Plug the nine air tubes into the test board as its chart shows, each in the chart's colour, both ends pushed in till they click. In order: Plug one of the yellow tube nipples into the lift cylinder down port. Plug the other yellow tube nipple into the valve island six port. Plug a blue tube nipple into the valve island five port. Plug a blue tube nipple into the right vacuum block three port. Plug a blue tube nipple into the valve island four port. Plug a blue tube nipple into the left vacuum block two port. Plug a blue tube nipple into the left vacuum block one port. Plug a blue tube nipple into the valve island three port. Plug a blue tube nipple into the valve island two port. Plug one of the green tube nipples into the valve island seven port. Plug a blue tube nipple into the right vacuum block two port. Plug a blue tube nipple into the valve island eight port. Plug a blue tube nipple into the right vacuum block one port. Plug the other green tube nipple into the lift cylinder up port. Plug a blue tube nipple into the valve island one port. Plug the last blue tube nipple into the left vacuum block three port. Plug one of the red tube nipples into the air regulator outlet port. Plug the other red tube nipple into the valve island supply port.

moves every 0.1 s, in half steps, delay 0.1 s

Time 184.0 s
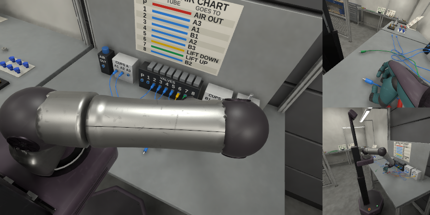C549 R496670346486592464407500537014t517526607i517567608m506543574r490540566l478539559e534563294

R486534469
R489536477
R492532486
R496522494
hold
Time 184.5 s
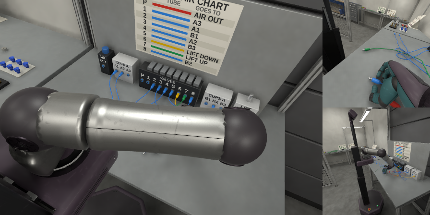C549 R495677341485592464407500537014t518526606i517567608m506543574r490540566l478539559e534567293

Rt499500500
hold
Rt499501501
hold
Rt499504501i500496501
Rt499504501
Rt499504501i500496501
Rt499503501i500496501
Ri500495500
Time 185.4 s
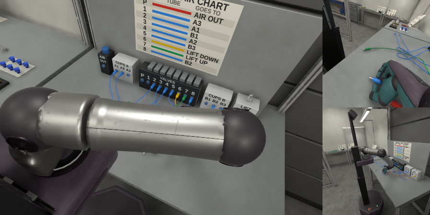C549 R494677341486592464407500537008t518530606i518563608m506543574r490540566l478539559e534567293

Rt499503500
Rt499497500i501495500
Ri500496501
Ri500496501
Ri500496501
